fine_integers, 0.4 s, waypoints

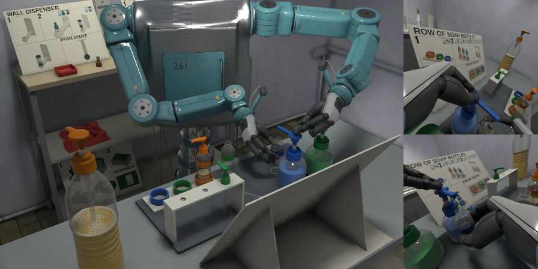R 423 215 77, 42 72 -55, 87 -50 1, 31, tips 14 23 124, 23 69 125, 6 69 125. L 479 257 178, 0 -82 -57, -100 0 0, 0, tips 16 -39 124, 17 -51 125, 7 -44 69. Base. Camera 1445 -40 707, -88 4 -48, 6 100 -2
42299,21506,7703,-20903,-12155,-11319,3128,1446,2306,12400,2302,6929,12502,596,6939,12462,47874,25666,17804,16358,-16432,8611,0,1592,-3941,12439,1667,-5077,12544,666,-4358,6883,0,0,0

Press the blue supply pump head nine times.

42316,21526,7655,-20903,-12146,-11288,1654,1620,4714,11700,2163,5645,12181,561,5672,11988,48045,25643,14371,16372,-16439,8585,0,1884,-6674,11154,2224,-2353,11126,667,-4355,6666,1,-6,0
